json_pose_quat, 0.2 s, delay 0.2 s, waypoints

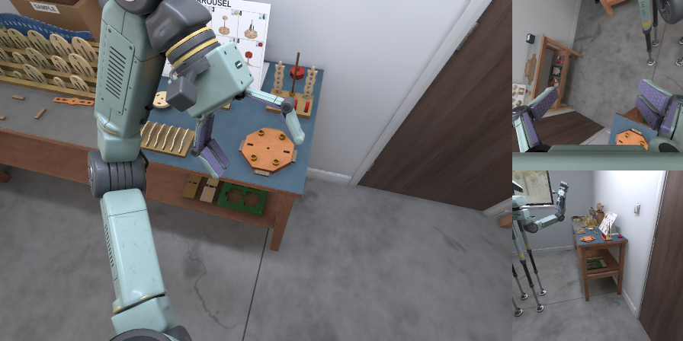R 528 -97 1231, -38 -58 -72, -17 81 -56, 120. Base. Camera 328 -134 1541, 50 10 -86, 20 -98 0
{"arm": {"position": [0.528, -0.097, 1.231], "rotation": [0.211, 0.022, -0.927, 0.309], "gripper": 0.120}, "base": [0.000, 0.000, 0.000]}

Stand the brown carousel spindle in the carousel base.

{"arm": {"position": [0.581, -0.051, 1.171], "rotation": [0.048, -0.028, -0.978, 0.203]}}
